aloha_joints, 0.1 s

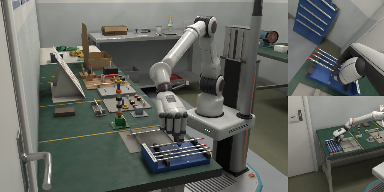R joints -17 16 102 43 51 -101, 599 321 60, 5 17 -98, 37 91 18, 0, tips 21 54 176, 23 78 178, 9 63 89, -14 60 80, -31 60 73. Torso joints 295. Base. Camera 1304 1077 600, -55 -77 -33, -81 58 0
[-0.288, 0.282, 1.783, 0.750, 0.898, -1.766, 0.00, 0.021, 0.054, 0.176, 0.023, 0.078, 0.178, 0.009, 0.063, 0.089, -0.014, 0.060, 0.080, -0.031, 0.060, 0.073, 0.295, 0.000, 0.000, 0.000]

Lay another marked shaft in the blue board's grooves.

[-0.261, 0.280, 1.828, 0.899, 0.905, -1.917, 0.00, 0.022, 0.062, 0.174, 0.024, 0.070, 0.175, 0.009, 0.063, 0.090, -0.015, 0.061, 0.079, -0.031, 0.060, 0.073, 0.295, 0.000, 0.000, 0.000]
